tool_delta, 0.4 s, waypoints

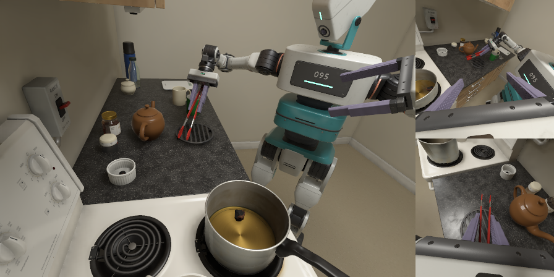R -24 393 842, -20 80 -57, -94 0 33, 30. L 364 174 534, -61 49 63, 46 -42 78, 128. Camera 524, 4 54 84, 100 -8 0

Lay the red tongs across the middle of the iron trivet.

R466497530500501500499 L500500500
